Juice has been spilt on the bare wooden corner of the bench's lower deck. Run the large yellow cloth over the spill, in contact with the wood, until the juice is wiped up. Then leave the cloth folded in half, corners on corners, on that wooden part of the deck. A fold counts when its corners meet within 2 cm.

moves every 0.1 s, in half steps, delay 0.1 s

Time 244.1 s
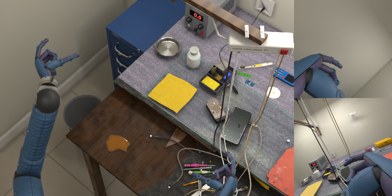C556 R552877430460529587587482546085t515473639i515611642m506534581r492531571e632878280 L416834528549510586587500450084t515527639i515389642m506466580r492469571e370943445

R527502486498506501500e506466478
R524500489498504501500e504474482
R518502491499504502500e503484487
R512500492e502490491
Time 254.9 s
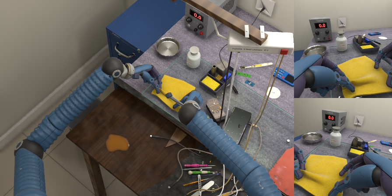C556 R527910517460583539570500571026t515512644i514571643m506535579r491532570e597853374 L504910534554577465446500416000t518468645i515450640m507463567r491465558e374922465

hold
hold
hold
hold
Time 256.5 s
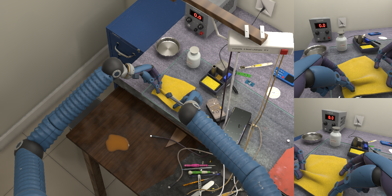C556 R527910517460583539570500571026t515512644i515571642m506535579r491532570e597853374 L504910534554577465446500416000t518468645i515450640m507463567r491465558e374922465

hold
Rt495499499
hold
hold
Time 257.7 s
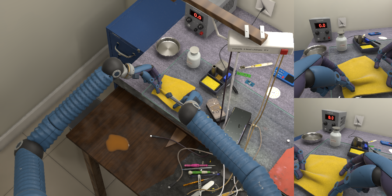C556 R528910517460583539570500571026t515512644i515571642m506535579r491532570e597853374 L504910534554577465446500416000t518468645i515450640m507463567r491465558e374922465

hold
hold
hold
hold
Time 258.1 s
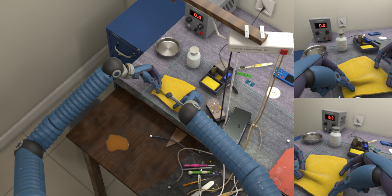C556 R528910517460583539570500571026t515512644i515571642m506535579r491532570e597853374 L504910534554577465446500416000t518468645i515450640m507463567r491465558e374922465

hold
hold
hold
hold
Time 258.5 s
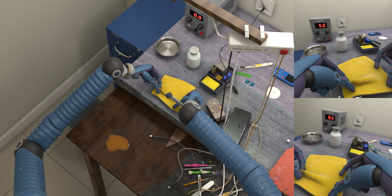C556 R528910517460583539570500571026t515512644i515571642m506535579r491532570e597853374 L504910534554577465446500416000t518468645i515450640m507463567r491465558e374922465

hold
hold
hold
hold
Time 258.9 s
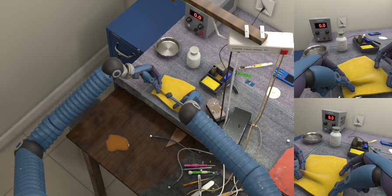C556 R528910517460583539570500571026t515512644i515571642m506535579r491532570e597853374 L504910534554576465446500416000t518468645i515450640m507463567r491465558e374922465

hold
Rt495498499
R499500496 L501496496
R498492494 L498488494
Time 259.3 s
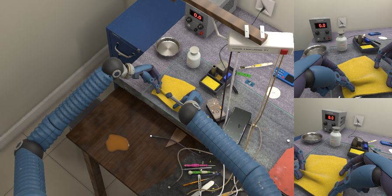C556 R527910517460583539570500571027t515511644i515571642m506535579r491532570e597853374 L504910534554577465446500416000t518468645i515450640m507463567r491465558e374922465

R496480493 L496478493
R493466489 L493464489
R490454486t499500500e497476503 L492452488
R489448484t501501500e497472503 L490448486
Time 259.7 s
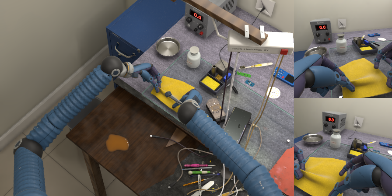C556 R526905516460583539570500571027t513511644i515571642m506535579r491532570e597850373 L503904533554577466446500416000t518468645i515450640m507463567r491465558e373920466

R490448486t501501500e497476503 L490450486
R495468491 L493468489
R498486494
hold
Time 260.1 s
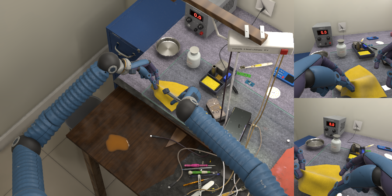C556 R525898514460583539570500571027t515511644i515571642m506535579r491532570e598846372 L502898531554577466446500416000t518468645i515450640m507463567r491465558e372918467

Rt499500500 L501496498
hold
hold
hold
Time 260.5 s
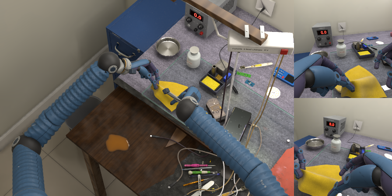C556 R525898514460583539570500571027t516511644i515571642m506535579r491532570e598846372 L502898531554577466446500416000t518468645i515450641m507463567r491465558e372918467

L501496496
hold
hold
hold
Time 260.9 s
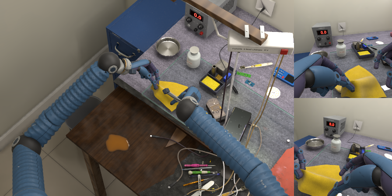C556 R525898514460583539570500571027t516511644i515571642m506535579r491532570e598846372 L502898531554577465446500416000t518468645i515450641m507463567r491465558e372918467

hold
hold
hold
hold
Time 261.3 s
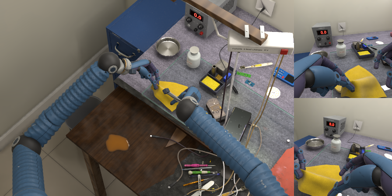C556 R525898514460583539570500571027t516511644i515571642m506535579r491532570e598846372 L502898531554577465446500416000t518468645i515450641m507463567r491465558e372918467

hold
hold
hold
hold
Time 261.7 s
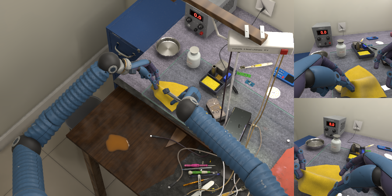C556 R525898514460583539570500571027t516511644i515571642m506535579r491532570e598846372 L502898531554577465446500416000t518468645i515450641m507463567r491465558e372918467

hold
hold
hold
hold
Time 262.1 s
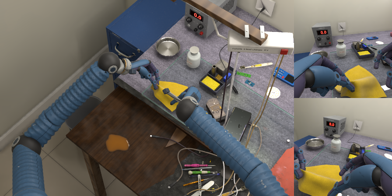C556 R525898514460583539570500571027t516511644i515571642m506535579r491532570e598846372 L502898531554577465446500416000t518468645i515450641m507463567r491465558e372918467

hold
hold
hold
hold
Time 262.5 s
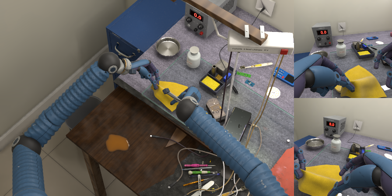C556 R525898514460583539570500571027t516511644i515571642m506535579r491532570e598846372 L502898531554577465446500416000t518468645i515450641m507463567r491465558e372918467

hold
hold
hold
hold
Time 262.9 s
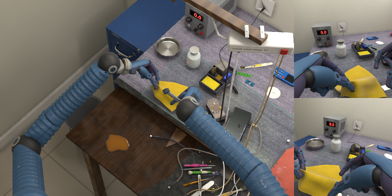C556 R525898514460583539570500571027t516511644i515571642m506535579r491532570e598846372 L502898531554577465446500416000t518468645i515450641m507463567r491465558e372918467

hold
hold
hold
hold
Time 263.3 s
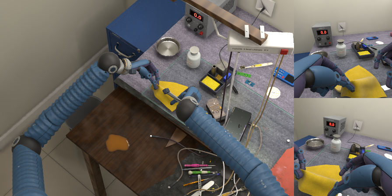C556 R525898514460583539570500571027t516511644i515571642m506535579r491532570e598846372 L502898531554577465446500416000t518468645i515450641m507463567r491465558e372918467

hold
hold
hold
hold
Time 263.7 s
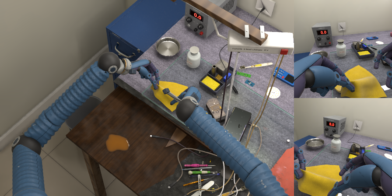C556 R525898514460583539570500571027t516511644i515571642m506535579r491532570e598846372 L502898531554577465446500416000t518468645i515450641m507463567r491465558e372918467

hold
hold
hold
hold
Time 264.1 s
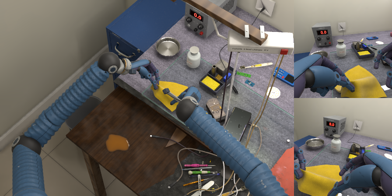C556 R525898514460583539570500571027t516511644i515571642m506535579r491532570e598846372 L502898531554577465446500416000t518468645i515450641m507463567r491465558e372918467

hold
hold
hold
hold
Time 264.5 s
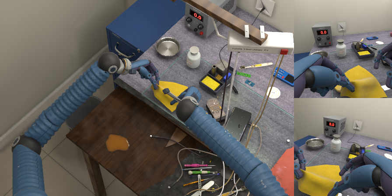C556 R525898514460583539570500571027t516511644i515571642m506535579r491532570e598846372 L502898531554577465446500416000t518468645i515450641m507463567r491465558e372918467

hold
hold
hold
hold
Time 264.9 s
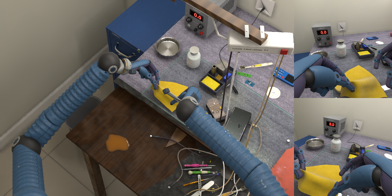C556 R525898514460583539570500571027t516511644i515571642m506535579r491532570e598846372 L502898531554577465446500416000t518468645i515450641m507463567r491465558e372918467

hold
hold
hold
hold
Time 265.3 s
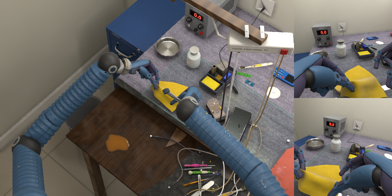C556 R525898514460583539570500571027t516511644i515571642m506535579r491532570e598846372 L502898531554577465446500416000t518468645i515450641m507463567r491465558e372918467

hold
hold
hold
hold
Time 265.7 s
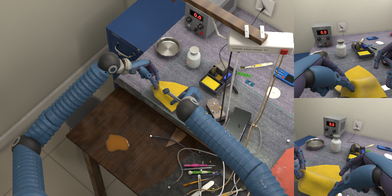C556 R525898514460583539570500571027t516511644i515571642m506535579r491532570e598846372 L502898531554577465446500416000t518468645i515450641m507463567r491465558e372918467

hold
hold
hold
hold
